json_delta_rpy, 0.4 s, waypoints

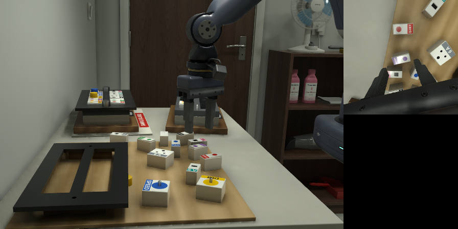R 509 22 88, 0 0 -100, 84 55 0, 56. Base. Camera 664 823 308, -11 -97 -23, -99 10 2

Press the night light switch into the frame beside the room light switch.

{"arm": {"position": {"x": 0.5, "y": 0.4, "z": -11.3}, "rotation": {"roll": 0.0, "pitch": 0.0, "yaw": -0.5}}, "base": {"forward": -0.1, "left": 0.1, "turn_left": 0.0}}
